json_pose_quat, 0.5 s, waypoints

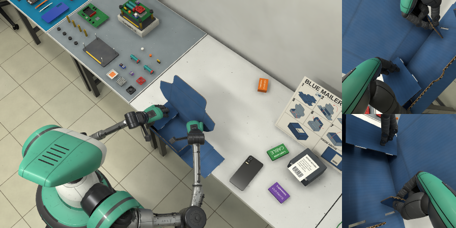R 578 -89 53, 5 1 -100, 65 76 4, 0, tips 15 42 123, 17 53 125, 6 45 63, -10 43 56, -22 42 50. L 516 81 73, 17 19 -97, -96 26 -12, 96, tips 15 12 122, 21 -99 126, 4 -107 125, -12 -107 121, -28 -105 102. Base. Camera 22 -651 1699, 30 38 -87, 69 -72 -7
{"right": {"position": [0.578, -0.089, 0.053], "rotation": [0.024, 0.349, 0.937, 0.013], "gripper": 0.000, "thumb": [0.015, 0.042, 0.123], "index": [0.017, 0.053, 0.125], "middle": [0.006, 0.045, 0.063], "ring": [-0.010, 0.043, 0.056], "little": [-0.022, 0.042, 0.050]}, "left": {"position": [0.516, 0.081, 0.073], "rotation": [0.125, -0.608, 0.784, 0.022], "gripper": 0.096, "thumb": [0.015, 0.012, 0.122], "index": [0.021, -0.099, 0.126], "middle": [0.004, -0.107, 0.125], "ring": [-0.012, -0.107, 0.121], "little": [-0.028, -0.105, 0.102]}, "base": [0.000, 0.000, 0.000]}

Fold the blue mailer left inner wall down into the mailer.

{"right": {"position": [0.576, -0.089, 0.043], "rotation": [0.010, 0.347, 0.938, 0.005], "thumb": [0.029, 0.070, 0.108], "index": [0.024, 0.024, 0.108], "little": [-0.021, 0.042, 0.051]}, "left": {"position": [0.518, 0.084, 0.072], "rotation": [0.145, -0.591, 0.782, 0.134], "thumb": [0.014, 0.009, 0.123], "index": [0.022, -0.096, 0.127], "middle": [0.004, -0.106, 0.125]}}
